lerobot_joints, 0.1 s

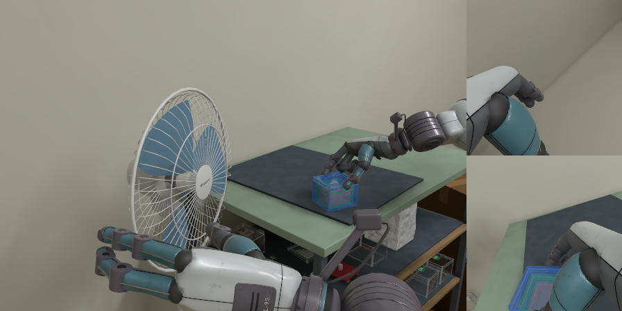R joints 113 89 -82 127 -136 41 -65, 712 -383 88, 46 58 -67, 78 -63 -1, 53, tips 21 7 153, 21 107 154, 8 54 82. L joints 55 17 16 139 8 -62 86, 713 366 283, 92 -40 -2, -39 -89 -24, 119, tips 21 14 152, 30 -130 154, 6 -130 154. Torso joints 275. Base. Camera 420 722 537, 46 -83 -32, -88 -48 -3
{"right_j1.pos": 113.1, "right_j2.pos": 89.5, "right_j3.pos": -82.1, "right_j4.pos": 127.1, "right_j5.pos": -135.7, "right_j6.pos": 41.4, "right_j7.pos": -65.1, "right_grip.pos": 45, "right_thumb_x.pos": 21.2, "right_thumb_y.pos": 7.0, "right_thumb_z.pos": 153.2, "right_index_x.pos": 21.2, "right_index_y.pos": 107.0, "right_index_z.pos": 154.4, "right_middle_x.pos": 8.5, "right_middle_y.pos": 54.4, "right_middle_z.pos": 81.6, "left_j1.pos": 54.5, "left_j2.pos": 16.8, "left_j3.pos": 16.2, "left_j4.pos": 138.6, "left_j5.pos": 7.5, "left_j6.pos": -62.5, "left_j7.pos": 85.7, "left_grip.pos": 100, "left_thumb_x.pos": 21.4, "left_thumb_y.pos": 13.5, "left_thumb_z.pos": 151.9, "left_index_x.pos": 29.9, "left_index_y.pos": -129.6, "left_index_z.pos": 153.6, "left_middle_x.pos": 5.8, "left_middle_y.pos": -130.2, "left_middle_z.pos": 154.5, "t1.pos": 274.7, "forward.pos": 0.0, "left.pos": 0.0, "turn_left.pos": 0.0}

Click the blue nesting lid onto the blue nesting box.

{"right_j1.pos": 112.8, "right_j2.pos": 89.5, "right_j3.pos": -82.2, "right_j4.pos": 127.1, "right_j5.pos": -137.0, "right_j6.pos": 41.0, "right_j7.pos": -64.2, "right_grip.pos": 33, "right_thumb_x.pos": 21.1, "right_thumb_y.pos": 13.0, "right_thumb_z.pos": 153.4, "right_index_x.pos": 21.5, "right_index_y.pos": 100.2, "right_index_z.pos": 154.5, "right_middle_x.pos": 8.4, "right_middle_y.pos": 54.4, "right_middle_z.pos": 81.5, "left_j1.pos": 54.5, "left_j2.pos": 16.8, "left_j3.pos": 16.1, "left_j4.pos": 138.6, "left_j5.pos": 7.5, "left_j6.pos": -62.5, "left_j7.pos": 85.7, "left_grip.pos": 100, "left_thumb_x.pos": 21.4, "left_thumb_y.pos": 13.5, "left_thumb_z.pos": 151.9, "left_index_x.pos": 29.9, "left_index_y.pos": -129.5, "left_index_z.pos": 153.6, "left_middle_x.pos": 5.8, "left_middle_y.pos": -130.1, "left_middle_z.pos": 154.5, "t1.pos": 274.6, "forward.pos": 0.1, "left.pos": -0.1, "turn_left.pos": 0.0}
